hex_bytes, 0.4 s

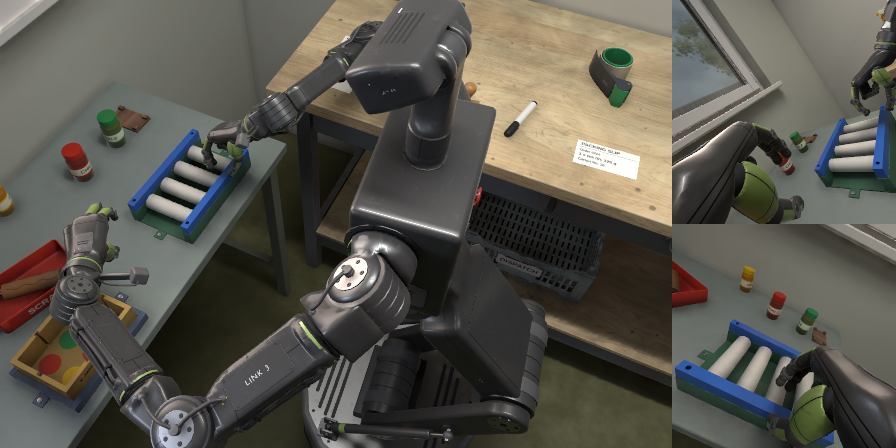R -260 1037 900, -22 96 -17, -89 -12 45, 35, tips 15 22 124, 23 72 126, 7 72 125, -10 41 64, -21 38 58. L -432 955 657, -4 82 57, 19 57 -80, 47, tips 15 -16 124, 24 -78 126, 6 -78 125, -10 -40 66, -21 -40 59. Base. Camera 1147, 0 81 58, 100 0 0

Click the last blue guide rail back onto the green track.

6D175A59B5E962A808A4B8008008008008008007FF7F08018017F38157F68048148048007FD800800800814800800800800800800800800800800800800800800800800800800
